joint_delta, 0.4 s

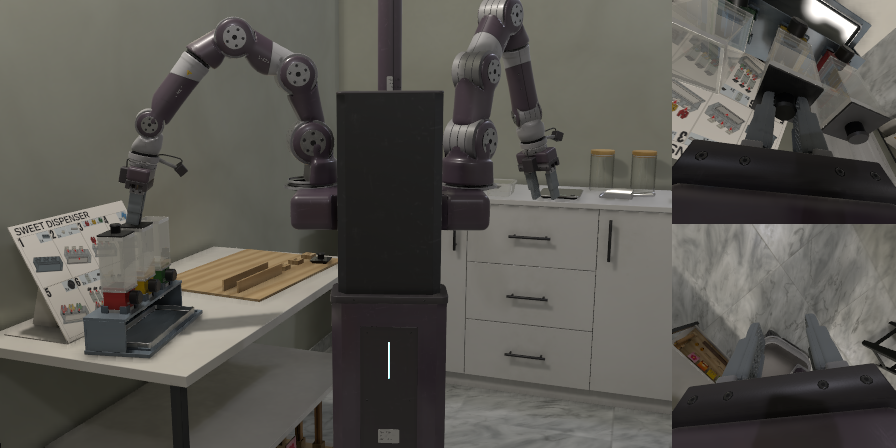R joints 40 7 18 132 -47 10 -130, 284 -413 290, 13 -28 -95, -71 -70 11, 48. L joints 104 11 36 94 4 27 -9, -35 594 281, -2 21 -98, -99 -14 -1, 24. Torso joints 787. Base. Camera -1736 3 592, 98 7 -19, 7 -100 -1

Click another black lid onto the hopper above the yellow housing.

R499498500501500501501500 L499507505498503491498488 B500500500
